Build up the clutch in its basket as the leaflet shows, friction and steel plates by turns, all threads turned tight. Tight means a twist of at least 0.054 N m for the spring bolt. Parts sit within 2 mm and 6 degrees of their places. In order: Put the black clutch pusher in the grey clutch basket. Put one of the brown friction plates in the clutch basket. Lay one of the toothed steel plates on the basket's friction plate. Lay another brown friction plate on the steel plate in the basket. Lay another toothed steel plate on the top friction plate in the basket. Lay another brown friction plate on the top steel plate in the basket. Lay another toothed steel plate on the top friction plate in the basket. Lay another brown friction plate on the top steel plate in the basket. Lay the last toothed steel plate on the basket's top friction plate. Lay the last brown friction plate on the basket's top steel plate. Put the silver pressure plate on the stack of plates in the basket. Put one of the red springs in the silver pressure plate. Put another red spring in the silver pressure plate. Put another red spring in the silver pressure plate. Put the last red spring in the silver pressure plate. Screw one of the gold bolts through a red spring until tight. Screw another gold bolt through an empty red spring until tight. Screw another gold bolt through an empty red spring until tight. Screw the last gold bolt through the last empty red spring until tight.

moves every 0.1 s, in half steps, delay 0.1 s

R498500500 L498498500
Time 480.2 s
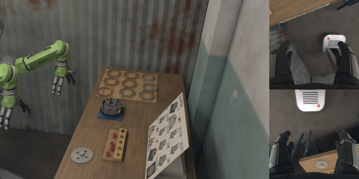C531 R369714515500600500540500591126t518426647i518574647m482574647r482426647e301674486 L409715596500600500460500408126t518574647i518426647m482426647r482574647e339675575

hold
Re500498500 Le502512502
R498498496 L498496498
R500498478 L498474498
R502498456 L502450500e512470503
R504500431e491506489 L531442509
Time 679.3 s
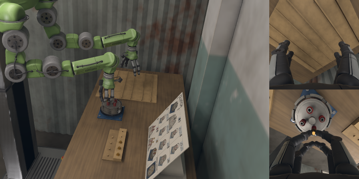C531 R473721580491600496545500411006t519488646i518510646m482506646r482495646e404664562 L508716675500600500436500576126t518576646i518424646m482429647r482572647e432663661

R495502514500612500500t500509496i500488495m500488494r500512494
R499502514500616500500
R503502514500616500500
R505502512502616500500
R509502509502616500500
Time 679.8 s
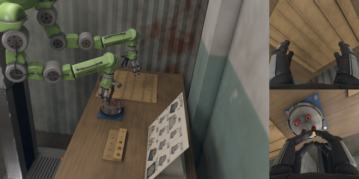C531 R473721585492600505446500416006t519489646i518511646m482506646r482495646e405671562 L507716675500600500436500576126t518576646i518424646m482429647r482572647e432663661

R511502507500616500500
R512500505500614500500
R514500501502616500500
R514500497502616500500
R514500495500614500500
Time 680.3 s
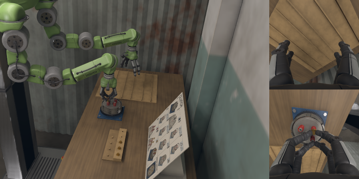C531 R477721587500600510400500507006t518489646i518511646m482506646r482495646e405679562 L508716675500600500436500576126t518576646i518424646m482429647r482572647e432663661

R513502491500614500500
R511500489500616498500
R509500485500616498500
R507500483500616500500
R502502482500614500500
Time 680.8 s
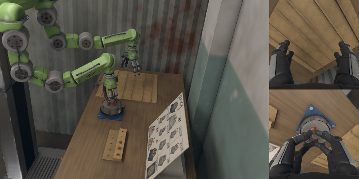C531 R481721584509600504457500590006t519489646i518511646m482506646r482495646e405686562 L508716675500600500436500576126t518576646i518424646m482429647r482572647e432663661

R498500482498614500500
R496500482498616500500
R492502483500616498500e502496504 Le502502500
R489500485500614498500
R487500487500614500500
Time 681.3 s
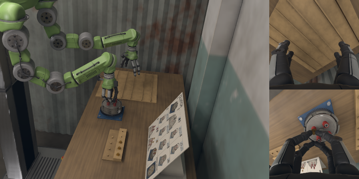C531 R480721580508600495559500581006t519489646i518511646m482506646r482495646e406687563 L508716675500600500435500576126t518576646i518424646m482429647r482572647e432663661

R485502489500614500500
R483500491500612500500
R486500495498592500500
R488500497498566502500
R492500497500536502500
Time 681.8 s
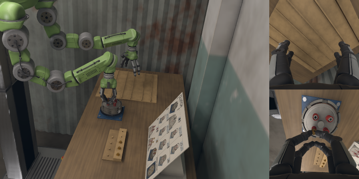C531 R477721578500599490600500500006t519489646i518511646m482506646r482495646e407686563 L508716675500600500436500576126t518576646i518424646m482429647r482572647e432664661

hold
hold
hold
R498500498500490500500t500505498i500493497m500494497r500506497
R500500498500478500500t500499500i500499500m500499500r500501500e498492500 Le504502500
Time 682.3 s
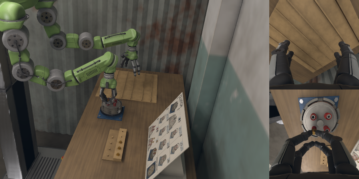C531 R476721578499600490600500490006t519489646i518511646m482506646r482495646e407684563 L508716675500600500436500576126t518576646i518424646m482429647r482572647e432664661

R504500498500454500500i500501500m500501500r500499500
R508498499500432500500t500498500i500502500m500501500r500498500
R508498503500412500500t500498500i500502500m500502500r500498500
R510498505500396500500t500497500i500503500m500503500r500497500
R511498507500390498500i500503500
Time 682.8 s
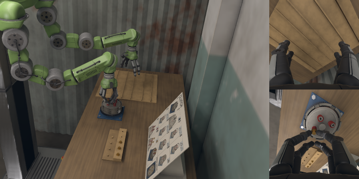C531 R479721579504600491588501547012t519486646i518514646m482508646r482492646e406683563 L508716675500600500436500576126t518576646i518424646m482429647r482572647e432664661

R509498509500392498500t500499500i500502500m500505500r500496500
R505498512500392500500m500505500r500494500
R501498512500390500500
R499498512502390500500
R497498512502390500500
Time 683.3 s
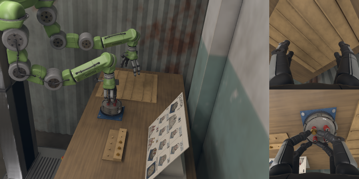C531 R481721582510600499506500600015t519484646i518516646m482514646r482486646e404682562 L508716675500600500436500576126t518576646i518424646m482429647r482572647e432664661

R493498513500390500500m500501500r500499500
R491498513500390500500
R489498511500390500500
R487500507500390500500
R484500503500390500500
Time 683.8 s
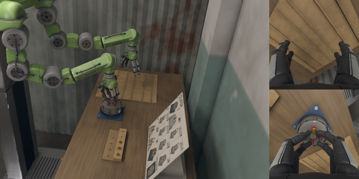C531 R479721586505600507418500557015t519485646i518516646m482515646r482485647e404678562 L508716675500600500436500576126t518576646i518424646m482429647r482572647e432664661

R482498502502390500500
R482498500502390500500
R482498498500390500500
R483498493500390500500
R485498491500390500500
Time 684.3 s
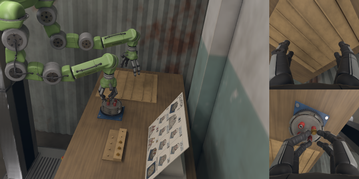C531 R475721586496600509408500460015t519485646i518516646m482515646r482485647e404673561 L508716675500600500436500576126t518576646i518424646m482429647r482572647e432664661

R487498489500390500500
R489498487500390500500
R493500485502390500500
R494500482502390500500
R496500482500388500500
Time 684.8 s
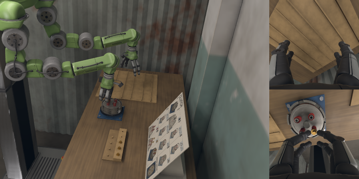C531 R473721583490599502486500401015t519485646i518516646m482515646r482485647e404665562 L508716675500600500436500576126t518576646i518424646m482429647r482572647e432664661

R499500484500392500500e502496504
R503500488500412500500
R501500492500438500500
R501498494500466498500
R498500496
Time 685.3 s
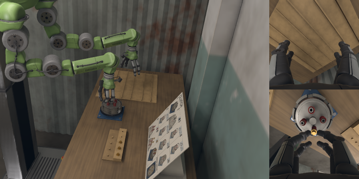C531 R473721580492600494560500420015t519485646i518516646m482515646r482485647e404662562 L508716675500600500436500576126t518576646i518424646m482429647r482572647e432664661

R498498498500498500500
hold
hold
Rt500502500i500498500m500498500r500503500
R496500498t500504500i500496500m500496500r500505500
Rt500504500i500496500
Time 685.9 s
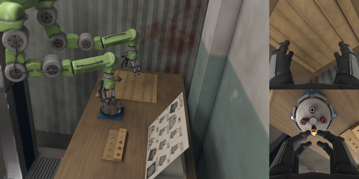C531 R474721580492600494562500421015t519485646i518516646m482515646r482485647e404662562 L508716675500600500436500576126t518576646i518424646m482429647r482572647e432664661

Rt500499500i500495500m500496500r500505500
Ri500501500m500496500r500505500
Ri500501500m500496500r500505500
Rm500496500r500505500
Rm500495500
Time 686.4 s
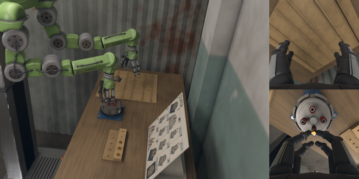C531 R473721580492600494562500421012t519485646i518513647m482509646r482492647e404662562 L508716675500600500436500576126t518576646i518424646m482429647r482572647e432664661

Ri500498499m500499499r500502499
Rt500504498i500493497m500494497r500506496
R498498500500504500500t500506498i500491497m500493496r500509496
R496498500500520500500
R494500504500540500500i500492498m500492497r500508497
R493500509500572500500t500505498i500491496m500490496r500510495
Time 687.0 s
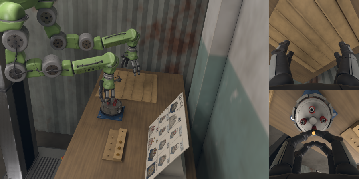C531 R473721580492599494557500418007t519488646i518511646m482507646r482495646e404662562 L508716675500600500436500576126t518576646i518424646m482429647r482572647e432664661

R493500513500600500500t500506498i500490496m500489495r500511495
R495502514500612500500t500507497i500488495m500488494r500513494
R499500514500614500500
R503500514502614500500
R505500514502614500500
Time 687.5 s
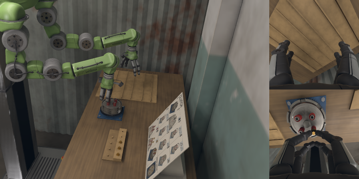C531 R473721583490600502474499403006t519488645i518510645m482507646r482496646e404668562 L508716675500600500436500576126t518576646i518424646m482429647r482572647e432664661

R509500511500614500500
R513500509500614500500
R514500505500616498500
R514500503500616498500
R514500499500614500500
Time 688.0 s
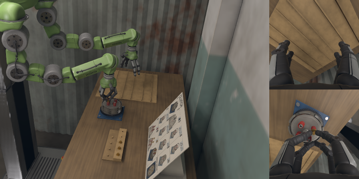C531 R476721586497600509403500476006t519488645i518510646m482507646r482496646e405677562 L507716675500600500436500576126t518576646i518424646m482429647r482572647e432664661

R516500495500614500500
R513500491500614498500
R511500489500614498500
R509500485500614498500
R507500483500616500500
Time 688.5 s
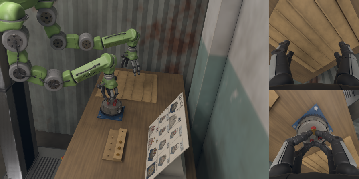C531 R480721585507600506431500573006t519489645i518510646m482507646r482496646e405684562 L508716675500600500436500576126t518576646i518424646m482429647r482572647e432664661

R502500482500614500500e504506502
R500500482500614500500
R496500482500614498500
R492500483500614498500
R488500483500616500500e508500503
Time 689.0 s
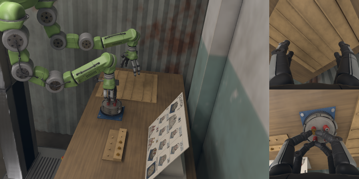C531 R481721581509600497530500595006t519489645i518510646m482507646r482496646e406686563 L508716675500600500436500576126t518576646i518424646m482429647r482572647e432664661

R487500485500616502500
R485500489498614500500
R483500491498610500500
R484500495500590500500
R488500497500564500500
